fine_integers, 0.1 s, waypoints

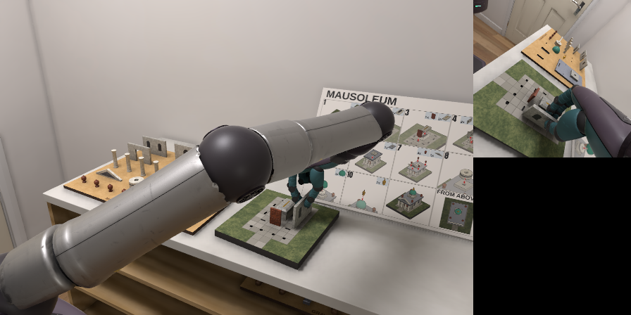R 582 -223 67, 1 3 -100, 4 100 3, 1, tips 14 38 124, 23 54 125, 6 54 126, -10 43 56, -22 42 51. Base. Camera -121 -458 486, 79 46 -40, 50 -86 0
58179,-22343,6722,629,31267,487,93,1422,3774,12414,2350,5385,12525,570,5350,12573,-989,4312,5619,-2195,4210,5096,0,0,0

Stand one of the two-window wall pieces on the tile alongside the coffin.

58173,-22430,6480,767,31264,486,0,1471,5368,11821,2191,4510,12227,561,4574,12098,-999,4335,5614,-2162,4211,5086,10,12,0
